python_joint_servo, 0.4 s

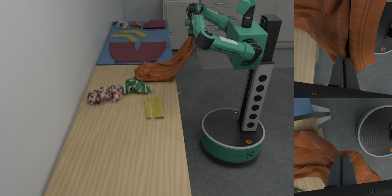R joints 105 53 -76 125 113 -105 -14, 422 -219 1104, 0 0 -100, -100 0 0, 3. L joints 113 21 -86 113 -66 93 3, 423 2 1102, 0 -1 -100, -100 0 0, 3. Torso joints 576. Base. Camera 728 1881 1896, 3 -82 -57, -100 -2 -3
right.servo_j([1.834, 0.926, -1.325, 2.182, 1.972, -1.840, -0.245])
right.gripper.move(0.003)
left.servo_j([1.970, 0.363, -1.497, 1.967, -1.149, 1.615, 0.056])
left.gripper.move(0.003)
torso.move(0.576)
base.move(0.000, 0.000, 0.000)

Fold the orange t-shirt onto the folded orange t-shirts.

right.servo_j([1.900, 0.914, -1.388, 2.130, 1.983, -1.827, -0.287])
right.gripper.move(0.000)
left.servo_j([1.978, 0.361, -1.492, 1.918, -1.145, 1.638, 0.017])
left.gripper.move(0.000)
